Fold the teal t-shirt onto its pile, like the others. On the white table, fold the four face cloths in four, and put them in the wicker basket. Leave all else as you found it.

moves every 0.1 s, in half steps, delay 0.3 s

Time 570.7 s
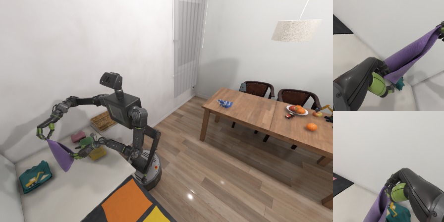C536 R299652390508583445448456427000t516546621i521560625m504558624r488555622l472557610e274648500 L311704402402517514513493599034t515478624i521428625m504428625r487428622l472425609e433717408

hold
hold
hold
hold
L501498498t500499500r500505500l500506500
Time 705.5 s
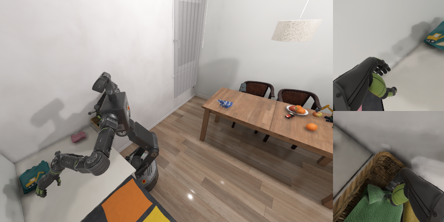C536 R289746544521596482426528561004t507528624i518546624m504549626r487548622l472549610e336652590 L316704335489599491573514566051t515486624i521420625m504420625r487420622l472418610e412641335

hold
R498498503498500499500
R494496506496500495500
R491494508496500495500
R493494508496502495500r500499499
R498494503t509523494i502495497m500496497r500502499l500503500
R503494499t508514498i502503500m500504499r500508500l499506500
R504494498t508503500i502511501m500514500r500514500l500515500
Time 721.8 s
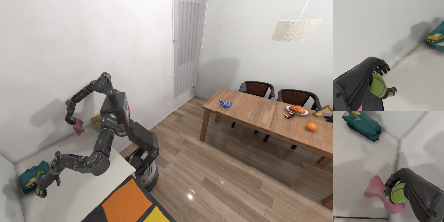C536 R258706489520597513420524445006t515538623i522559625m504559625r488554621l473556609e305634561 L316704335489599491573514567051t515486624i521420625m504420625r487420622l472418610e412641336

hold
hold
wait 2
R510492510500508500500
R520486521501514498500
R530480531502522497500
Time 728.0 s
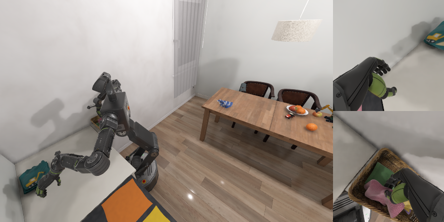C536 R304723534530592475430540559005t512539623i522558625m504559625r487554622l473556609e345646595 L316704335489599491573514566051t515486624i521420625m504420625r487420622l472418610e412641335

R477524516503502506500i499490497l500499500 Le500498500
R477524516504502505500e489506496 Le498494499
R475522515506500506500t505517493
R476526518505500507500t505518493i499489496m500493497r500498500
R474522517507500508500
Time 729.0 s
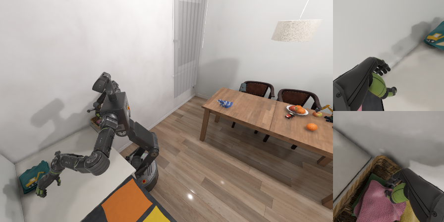C536 R290737543520596483426527562004t512539623i522558625m504559625r487554622l473555609e339648592 L316704335489599491573514567051t515486624i521420625m504420625r487420622l472418610e412641335

hold
hold
hold
R502500501500506500500
R502500501500512500500
R502498501500520500500
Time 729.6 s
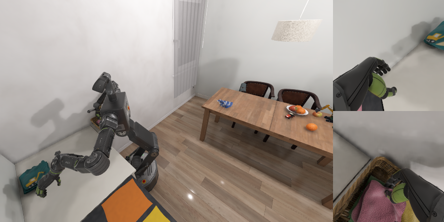C536 R289738544518597484425524562004t512539623i522558625m504559625r487554622l473555609e338649592 L316704335489599491573514567051t515486624i521420625m504420625r487420622l472418610e412641335

R503498502500526500500l500499500
R505498503500528500500
R504498500500528500500
R504498500500528500500
R506500501500528500500
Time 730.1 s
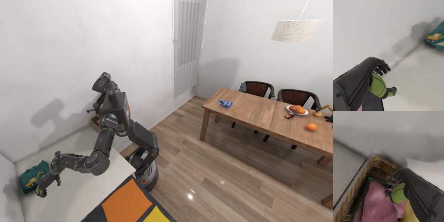C536 R289739544516597481437524573004t511539623i522557625m504559625r487554622l473555609e336649591 L316704335489599491573514567051t515486624i521420625m504420625r487420622l472418610e412641336

R505500503500528500500
R504498500500528500500
R504498500500522500500
R503498502500516500500
hold
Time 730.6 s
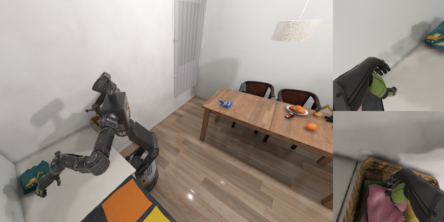C536 R290739544510597478458524587004t511539623i522557625m504559625r487554622l473554609e334650589 L316704335489599491573514567051t515486624i521420625m504420625r487420622l472418610e412641336

hold
hold
R500500500500494500500
R498498499500486500500
R497498501498476499500e505492503
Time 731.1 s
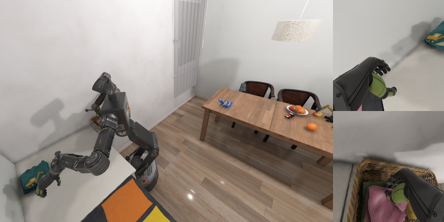C536 R290738544508597477466524591004t510539623i522557625m504559625r487554622l473554609e333650589 L316704335489599491573514567051t515486624i521420625m504420625r487420622l472418610e412641336

R496498502498468499500
R495496501500466500500
R496498500500466500500
R496498500500466500500
R496498502500466500500
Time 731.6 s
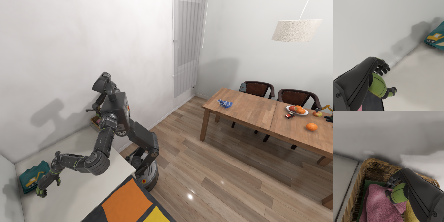C536 R290738544513597478449525582004t511539623i522557625m504559625r487554622l473554609e334649590 L316704335489599491573514567051t515486624i521420625m504420625r487420622l472418610e412640336

R497496501498472499500
R497496501498480499500
R500496500500488500500t504513496i499492497m500495498r500501500l500502500
R503494499t503500499i499501499m500501499r500507500l499508500
Rt502492501i499506500m500504500r500510500l499510500
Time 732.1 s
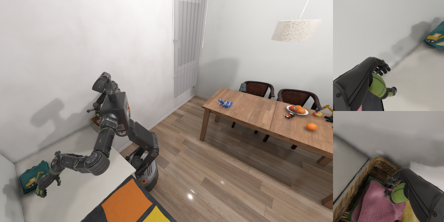C536 R289738544519597483428526564004t513539623i522557625m504559625r487553622l473554609e338649591 L316704335489599491573514567051t515486624i521420625m504420625r487420622l472418610e412640335

R503494499t502491501m500504500l500509500
R503494499t502486501i500510500m501509500r500509499l500508500
R504494498t501491501i500506500m500506500l501507500
R504494498t500490500i500509500m500509500r500510500l500510500
R503494499t500495500
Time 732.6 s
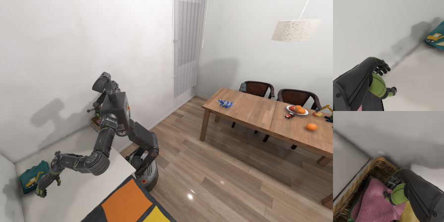C536 R289737544520597484426526562017t515532624i521563625m504563625r487563622l472565609e339649592 L316704335489599491573514567051t515486624i521420625m504420625r487420622l472418610e412640335

hold
Ri500501500
hold
R501496498t500499500l500501500
R503488499501500503500i500501500
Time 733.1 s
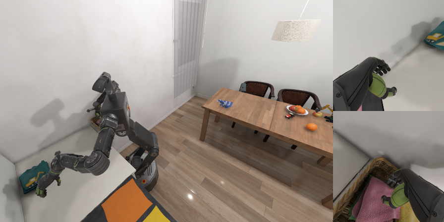C536 R289736544520597484426526562038t515521624i521573625m504573625r487574622l472575609e339648592 L316704335489599491573514567051t515486624i521420625m504420625r487420622l472418610e412640335

R503478499503500506500t500498500i500502500m500502500r500502500l500502500
R504466498507502508500
R505458496508500509500
R509456492507498508500
R513456489504498505500
R516458488502496504500
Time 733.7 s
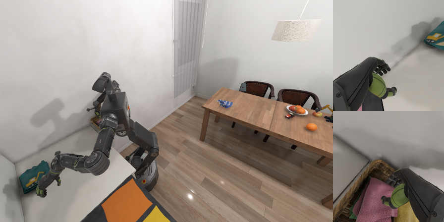C536 R290731543515598487425520563041t515519624i521575625m504575625r487575622l472577609e341648593 L316704335489599491573514567051t515486624i521420625m504420625r487420622l472418610e412640335

R516460488503496502500
R513466489
R509476492502498501500
R505486496
hold
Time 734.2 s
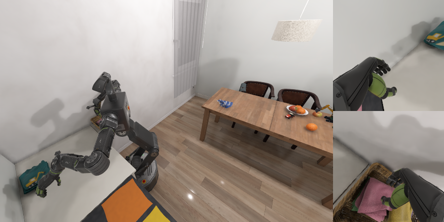C536 R293720541511599491422514562041t515519624i521575625m504575625r487576622l472577609e344647594 L316704335489599491573514567051t515486624i521420625m504420625r487420622l472418610e412640335

hold
hold
R505506503496500495500t500501500i500499500m500499500r500499500l500499500
R509512505491502492500i501500500r500497500l500497500
R516520509487504486500t500506500i500497500m500498500
R519526511485504482500t500504500i500496500m500496500r500496500l501496500
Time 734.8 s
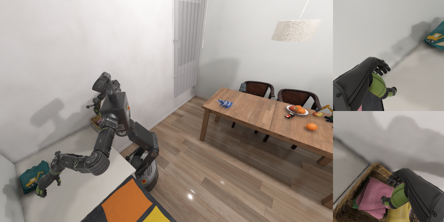C536 R294717540511599492422514561041t515519624i521575625m504575625r487576622l472577609e344647594 L316704335489599491573514567051t515486624i521420625m504420625r487420622l472418610e412640335

R521528512483504481500t500504500i500498500m500498500
R518528513483504481500t501509498i500495499m500496499r500496500l500497500
R521528512483506481500t500501500i500499500m500499500l500498500
R521530512483506481500t500506499i500496500m500497500l500497500
R518538508487504486500t499497501i500501501m501500500r500499500l500498500
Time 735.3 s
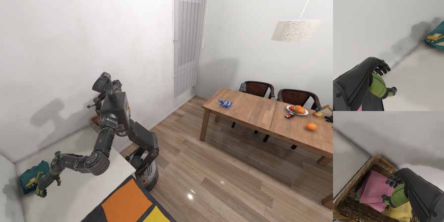C536 R298723541523595480427531560033t515523624i521572625m504572625r487571622l473573609e349648596 L316704335489599491573514567051t515486624i521420625m504420625r487420622l472418610e412640335

R515546506492502491500t500506499i500497499m500498499
R512544503497500494500t500497501i500501500m500499500
R509534501499500497500t501506499i500496499m500498500
R505518496t501512497i500493499m500496499
R504506493t500498500i500499500m500499500
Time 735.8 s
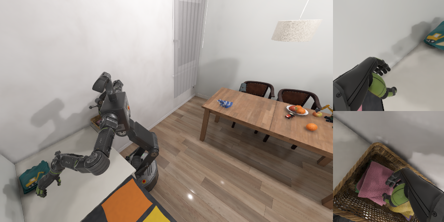C536 R303733543536587467435549558026t515528624i521569625m504569625r487568622l472570610e351648597 L316704335489599491573514567051t515486624i521420625m504420625r487420622l472418610e412640335

R506500490i500502501
R508500486t499490502m500501501
R509500484
R507500483m500500501
R507500483
